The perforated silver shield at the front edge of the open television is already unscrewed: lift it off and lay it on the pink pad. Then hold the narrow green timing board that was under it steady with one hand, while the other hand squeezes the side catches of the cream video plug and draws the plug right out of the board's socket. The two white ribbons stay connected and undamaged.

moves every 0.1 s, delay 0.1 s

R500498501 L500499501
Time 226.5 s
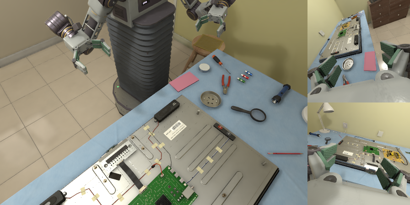C553 R445613389572534440433511426112e393666493 L571631469447544427423511563112e578663590

R500499500500499500500
R501502498499497501500
R503505494499494503500
R505508489499491505500
R506512484498489506500
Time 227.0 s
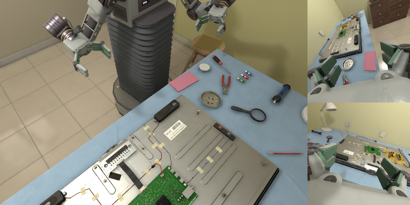C553 R446615387575536445438508422112e392665490 L571631469447544427423511563112e578663590

R507515481497486507500
R507516480497485508500
R507516479498485508500
R507515480498485508500
R507516480497485508500
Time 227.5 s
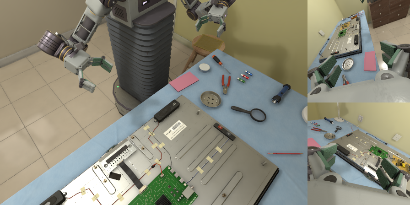C553 R450625375582545465462498408112e386660476 L571631468447544427423511563112e578663590

R507516480497485508500
R507515479497485508500
R507515479497485508500
R507516480497485508500
R507516480497486508500
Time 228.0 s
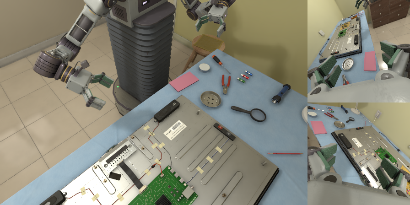C553 R455635362582556488493489401112e383650457 L571631468447544427423511563112e578663590

R507516479498486508500
R506516479498485508500
R506516480497485508500
R506515481497486508500
R506515481497486508500
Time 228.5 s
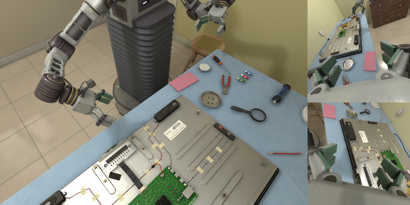C553 R459645350573568508524486404112e385636439 L571631468447544427423511563112e578663590

R505513483497488506500
R503510487497491505500
R503508490498492505500
R503507491498492504500
R503507492498493503500
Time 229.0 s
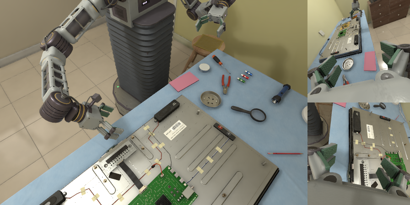C553 R462652341562576520546486412112e390621425 L571631468447544427423511563112e578663590

R502507494498495503500e510486487
R501505494498495503500e511488488
R501505494499495503500e515494489
R502505495499495503500
R502505495498495503500
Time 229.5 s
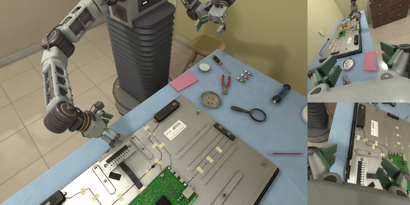C553 R463657337555579525556488418112e396615418 L571631469447544427423511563112e578663591

R502507494498494504500
R503508493499493504500
R504507493499493504500
R503506495498494503500
R501503497499496502500
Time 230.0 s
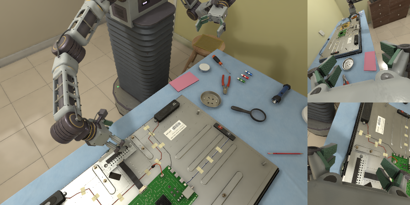C553 R464662332546583530566490426112e409617413 L571632468447544427423511563112e578663591

R500501500499498501500 L499498502
hold
R500498502
hold
hold
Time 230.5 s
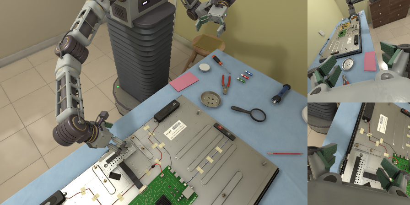C553 R465663331544584530569490428112e412617411 L571631469447544427423511563112e578663591

hold
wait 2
R499496504
hold
R499497503
hold
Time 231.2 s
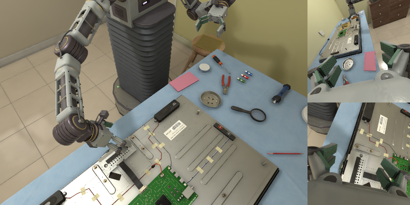C553 R464662332544584530569490428112e411617412 L571631468447544427423511563112e578663591

hold
hold
Re508506498
Re510509499
Re511510499
R501498502e512510499
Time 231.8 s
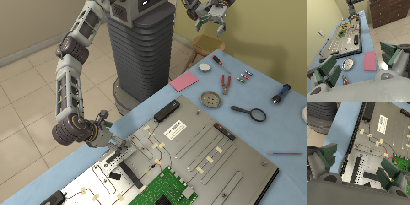C553 R464662332545584530569490428112e413619412 L571631468447544427423511563112e578663591

Re513511499
Re514511499
Re514510499
Re515509499
R500497502e515508499
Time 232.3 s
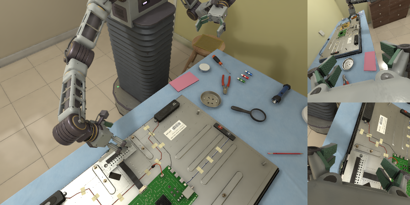C553 R464662332545584530568490428112e418625412 L571631468447544427423511563112e578663591

Re515507499
Re515506499
R501498502
hold
hold
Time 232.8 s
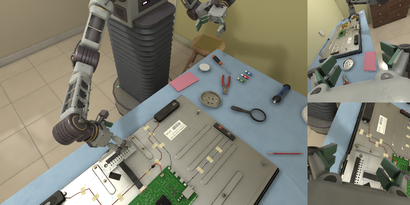C553 R464662332545584530568490428112e424630413 L571631468447544427423511563112e578662591

R500503501
R501509499500500500491
R502518496e504492495
R503523494500501500488e506491495
R501523495
